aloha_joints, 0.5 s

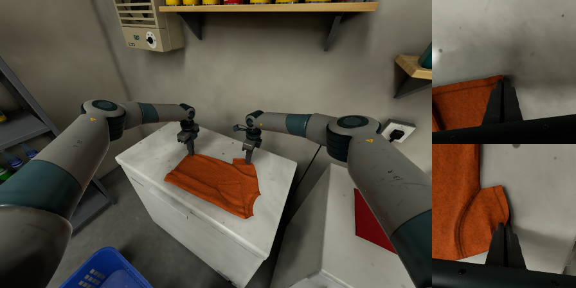R joints 88 10 -112 58 -80 70 -23, 744 -70 14, 0 0 -100, 94 -35 0, 3. L joints 89 25 -114 59 102 -68 -78, 761 249 14, 0 0 -100, 94 -34 0, 2. Torso joints 746. Base. Head 9 40. Camera 141 13 630, 75 11 -65, 15 -99 0
[1.557, 0.432, -1.991, 1.035, 1.786, -1.193, -1.356, 0.02, 1.539, 0.168, -1.956, 1.014, -1.389, 1.216, -0.393, 0.02, 0.746, 0.000, 0.000, 0.000, 0.150, 0.699]

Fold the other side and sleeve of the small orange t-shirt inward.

[1.574, 0.445, -1.986, 1.062, 1.784, -1.207, -1.341, 0.00, 1.589, 0.193, -1.946, 1.090, -1.381, 1.245, -0.350, 0.00, 0.746, 0.000, 0.000, 0.000, 0.152, 0.698]
